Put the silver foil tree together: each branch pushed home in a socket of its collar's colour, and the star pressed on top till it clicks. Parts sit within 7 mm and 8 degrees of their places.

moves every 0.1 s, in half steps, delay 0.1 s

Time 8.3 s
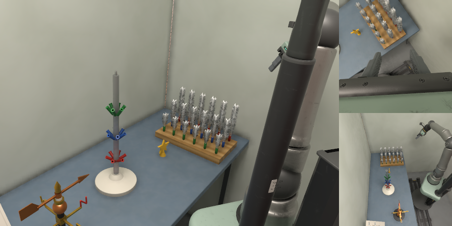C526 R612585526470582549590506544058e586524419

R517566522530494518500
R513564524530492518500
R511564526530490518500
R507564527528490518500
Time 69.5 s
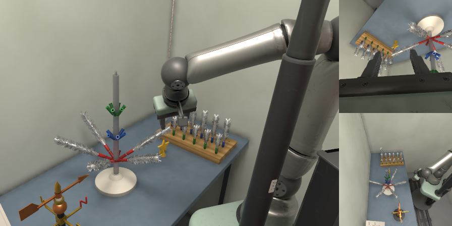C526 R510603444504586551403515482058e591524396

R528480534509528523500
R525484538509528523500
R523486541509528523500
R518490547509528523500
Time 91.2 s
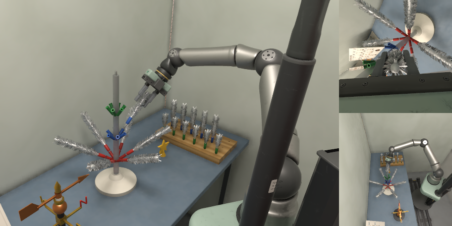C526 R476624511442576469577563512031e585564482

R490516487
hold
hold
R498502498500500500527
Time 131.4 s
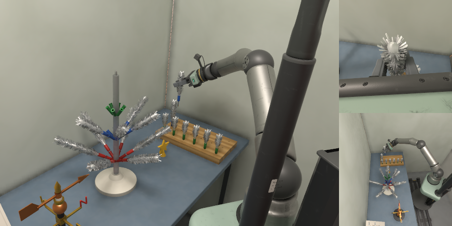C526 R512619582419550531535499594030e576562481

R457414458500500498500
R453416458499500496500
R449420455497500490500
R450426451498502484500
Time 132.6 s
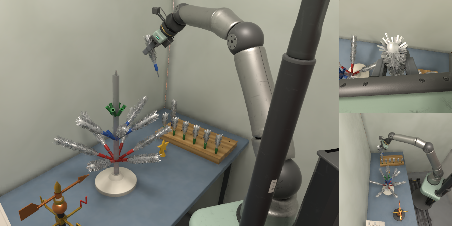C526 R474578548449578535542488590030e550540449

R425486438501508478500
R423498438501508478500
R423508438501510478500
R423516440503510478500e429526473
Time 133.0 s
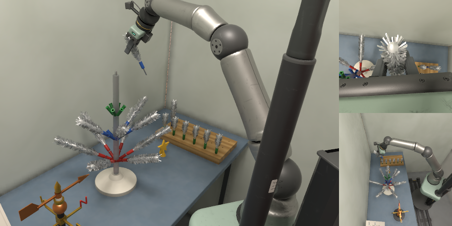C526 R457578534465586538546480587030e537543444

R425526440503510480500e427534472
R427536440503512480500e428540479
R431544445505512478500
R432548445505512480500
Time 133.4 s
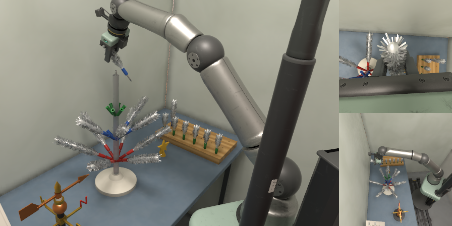C526 R443585523480588542549471582030e520551439

R434556445504510484500
R436562447504508486500
R440568448503506490500
R444572450
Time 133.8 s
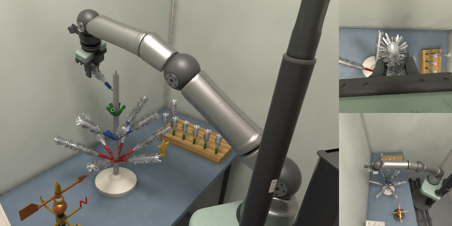C526 R427601509493589546551464578030e507564435

R452572453
R461572457
R475570462
R490562470
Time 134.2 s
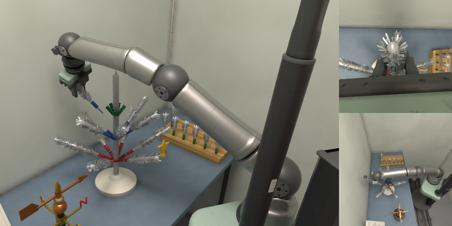C526 R419616500493588546551463578030e502567429

R509552481
R522540489
R525528491
R521520495
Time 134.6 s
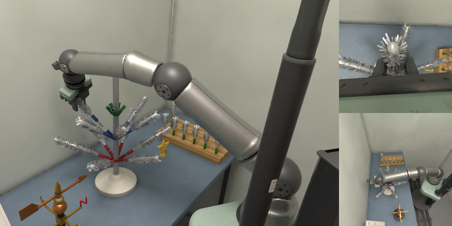C526 R423624498493588546551464578030e504562424

R512510498
hold
hold
hold
R500502498498502500500
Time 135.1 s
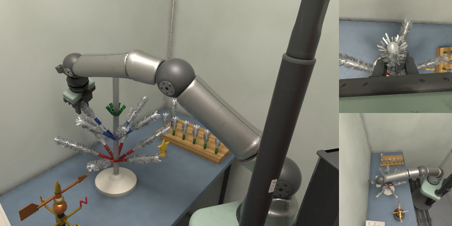C526 R425625498493589546551464578030e505561424

R502506498
R506510499
R512510498
R519516496500500498500
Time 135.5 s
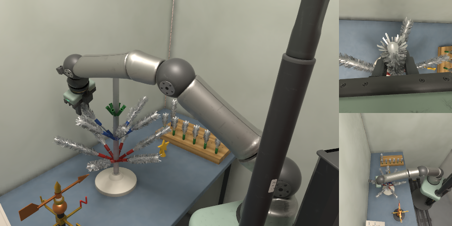C526 R426627497493589545552464578030e506560423

R523522497500500498508
R525524497498500498507
R524524499
R516518500
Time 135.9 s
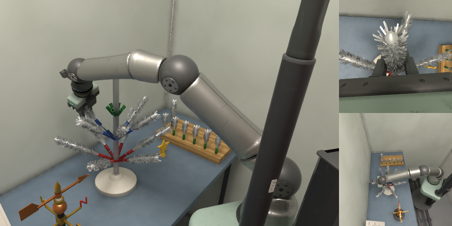C526 R429630496493589545551465578030e507558422

hold
hold
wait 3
R500500502
R492494503
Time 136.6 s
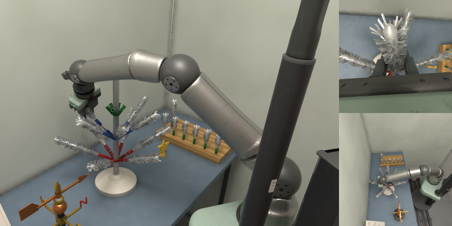C526 R430630496493589545551464578030e507558422

R485486504
R485486504
R492492503
hold
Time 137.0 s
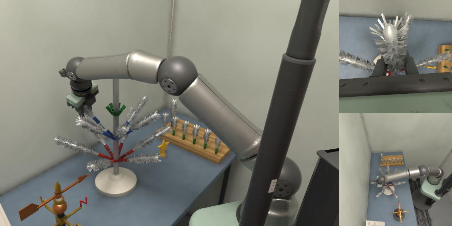C526 R427628497494589545551464578030e506560423

hold
R506508497
R515516494
R517518494
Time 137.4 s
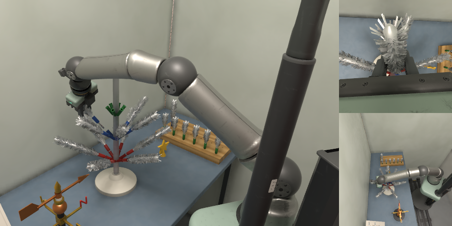C526 R428630496493589545551464578030e507559422

R515514496
R508508499
hold
hold
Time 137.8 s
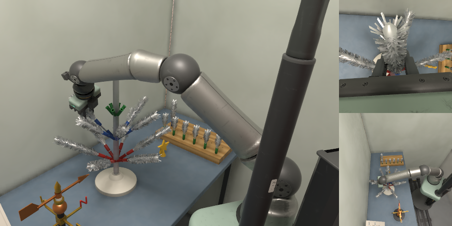C526 R430631496493589545551464578030e508557421

R500502502
R494496501
hold
R498498500
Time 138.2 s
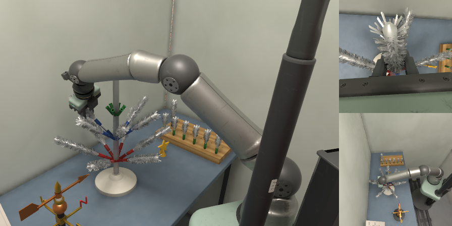C526 R429630496494589545551464578030e507558422

hold
hold
R500498500
R502498500
R508504499
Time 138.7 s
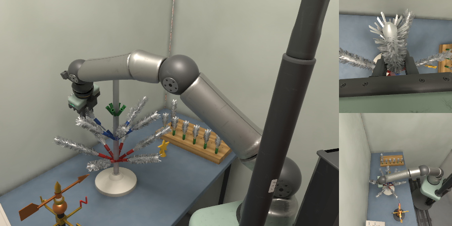C526 R429630496494589545551464578030e507558422

R512508498
R508506499
R502504498
hold
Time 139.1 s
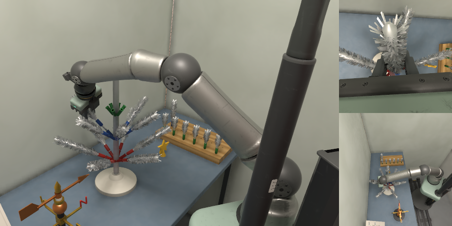C526 R431631496494589545551464578030e508557421

hold
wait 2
R508508497
R517516496
R519518496
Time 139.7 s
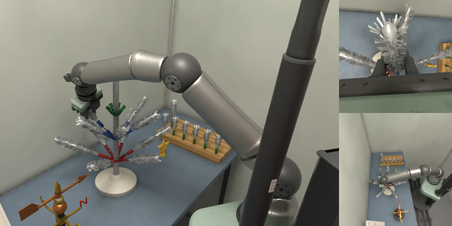C526 R433633496494589545551464578030e509556420

R517516496
hold
R502502498
R502502500500502500500
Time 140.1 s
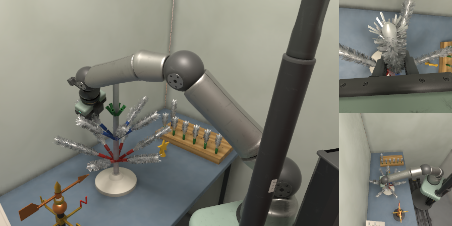C526 R435635495493589545551464578030e510555420

hold
hold
R500502500498500500528
hold
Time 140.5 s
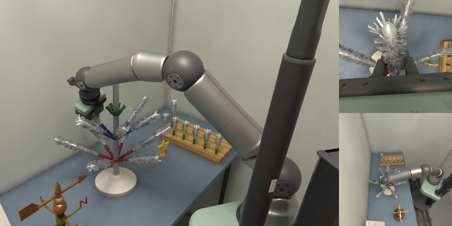C526 R435635495494589545551464578056e509555420

hold
hold
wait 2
R503478490e504492484
R505454478e513480477
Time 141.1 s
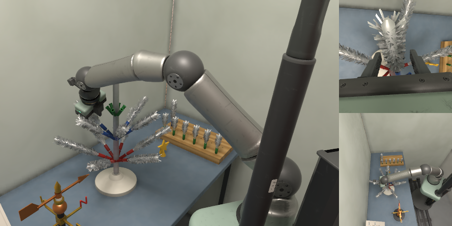C526 R435634495494589545551464578058e510554419

R504432472e522474483
R502420484
R501408506
R500402528
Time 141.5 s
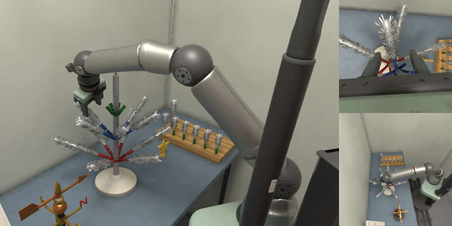C526 R436616491493589545551464578058e515549417

R501408553502500502500
R503416567503496506500
R506426579503494510500
R509434586502492514500
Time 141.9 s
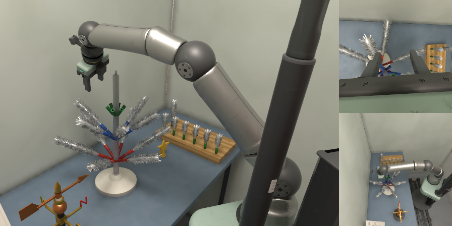C526 R437597505488588546551465579058e517549426

R510444592504490517500
R516450595506488519500
R522458596505490521500
R530466597505490521500
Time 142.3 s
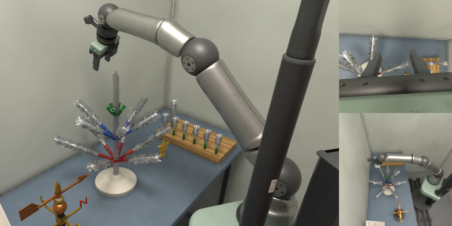C526 R440585526473584547549470582058e522550438

R536478597505490521500
R542488598506492519500
R548498595504494519500
R553510591504494519500
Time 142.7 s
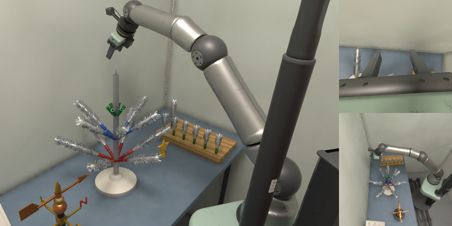C526 R451583550457576548548475584058e530550450

R557522586504494519500
R560530580502496518500
R563538575502496516500
R566548569502498516500
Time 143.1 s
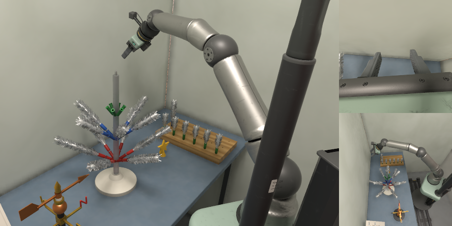C526 R465590568445569548548479585058e541551460

R567554561502498516500e547508538
R565558557500498516500
R564564551500500516500
R567568547500502514500
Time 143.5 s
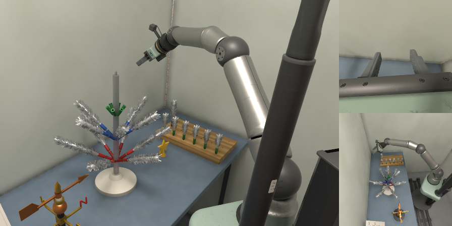C526 R480604580437562548550485585058e552554469

R565572543498502514500
R563576540498502514500
R564578536498504514500
R562580532498504514500
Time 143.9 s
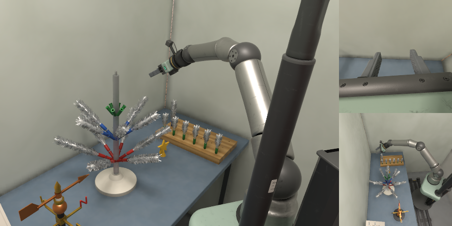C526 R492619587433556548553490584058e566561479

R560584532496504512500
R561586530496506512500
R557586526497506510500
R557586524497504508500
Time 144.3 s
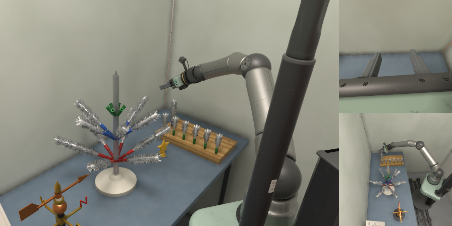C526 R506638594430552550557497582058e579572487

R556588521497502506500e543560530
R554588519499502504500e537560525
R542580516
R530572514
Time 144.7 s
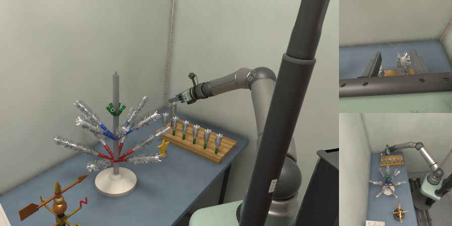C526 R518658598429550551558500581058e587586493

R502552518
R473536525
R465526524
R473518519
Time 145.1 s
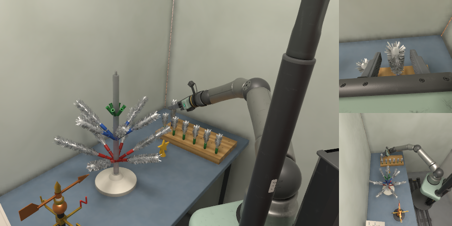C526 R513666603429550550558500582058e582596497

R487508510
hold
hold
hold
R500500500500500500470
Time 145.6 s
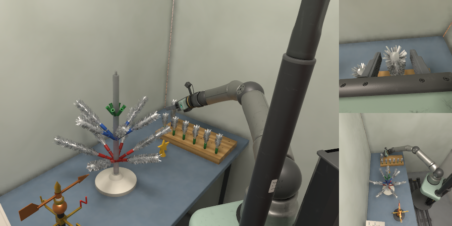C526 R512667604429550551558500581058e580598497

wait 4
R500502500500500500496
hold
hold
R500478500
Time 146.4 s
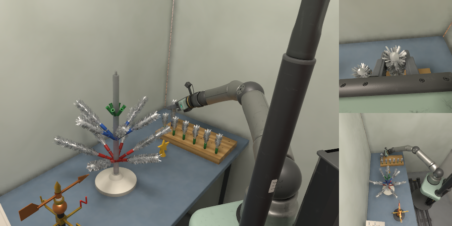C526 R512667604429550550558500581031e580599497

R500454500
R501428496
R499416490
R499406478
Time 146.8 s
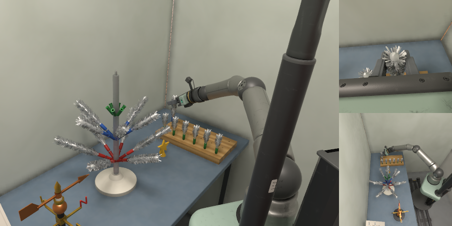C526 R512655603429550551558500581031e580588494

R496400467
R489400460
R482402455
R472408450496498499500
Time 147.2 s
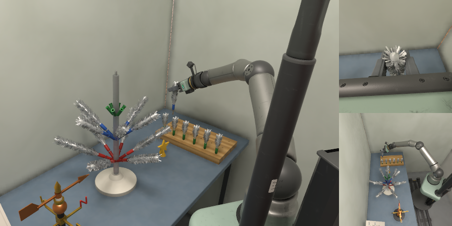C526 R510634596430550551558500581031e581569486

R465414445490496497500
R455424442484492496500
R445434439478490495500
R438446436475490493500
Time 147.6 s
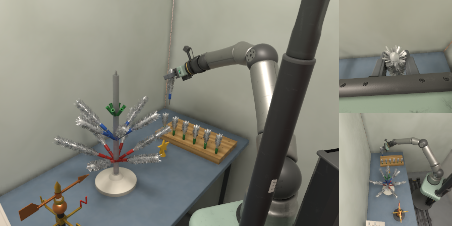C526 R500613582429556541554508584031e573556476

R428456432473490492500
R424470434473492492500
R420482433473492492500
R418490431473492492500e443504487
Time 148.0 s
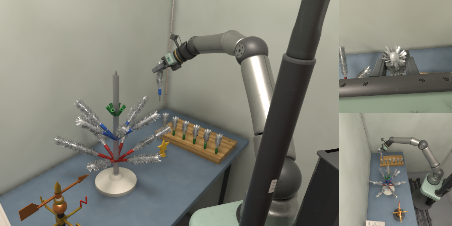C526 R483606567430567524549522584031e561553471

R418498431473494492500
R416508431473496492500
R418516431473496492500
R420520431473498492500
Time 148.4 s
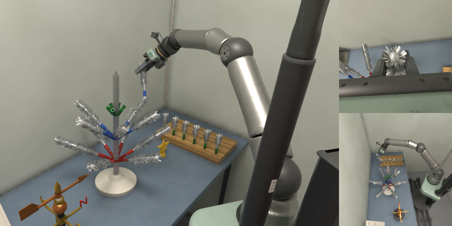C526 R467607553433574508548535580031e549556470

R424522432473498492500
R428524430473498490500
R432526433475500491500
R442524436483500494500
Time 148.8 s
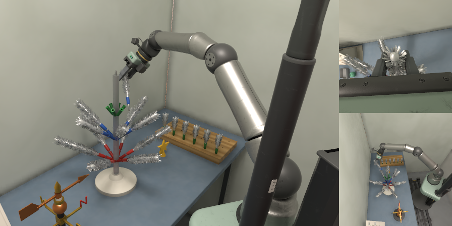C526 R449613536439578490551549571031e538562469

R453524444490500497500
R470522454
R483522461498500500500
R496520469
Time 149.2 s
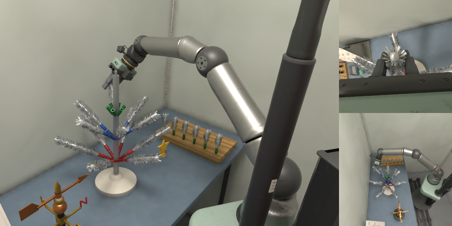C526 R441617526440579486552551569031e535560466

R503518478
R504510488
R502504498
hold
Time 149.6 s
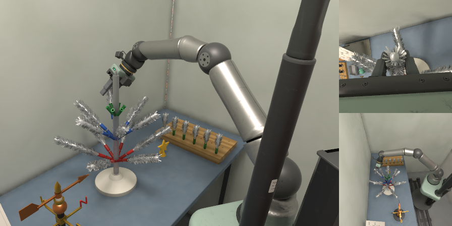C526 R441621522440579486552551569031e536558464

hold
R502502498
R502504496
R503506492
R504510488
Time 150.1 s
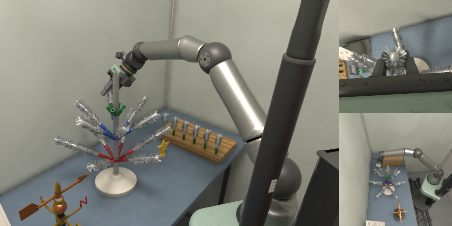C526 R442622522440579486552551569031e536557464

R506514487
R506518483
R506518483
R506514485
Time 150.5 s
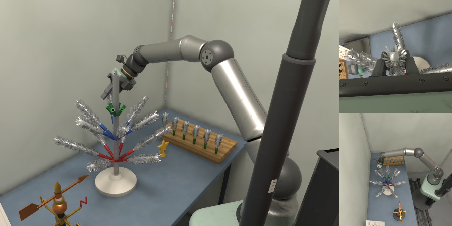C526 R443625518440579486552551568031e538555462

R503508490
hold
hold
R500504498500500500527
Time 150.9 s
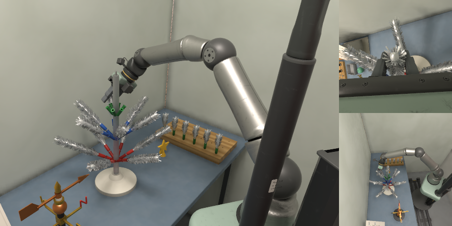C526 R443626517440579487552551569031e538554462

hold
hold
hold
hold
hold
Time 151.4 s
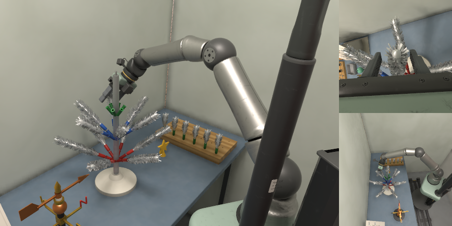C526 R443626517440579487552551569058e538554462

R514482504
R531466510
R551470525
R565490541
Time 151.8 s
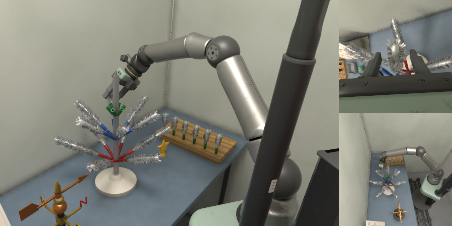C526 R450621520440579487552551569058e542551461

R580508551e530498516
R588520556
R592526554501500496500
R596528551503502490500
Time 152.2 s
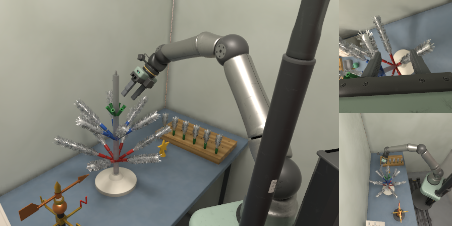C526 R472625533441580487553550569058e550552465

R599528543506504485500
R600530537509504481500
R603532533507506479500
R605534530507506479500
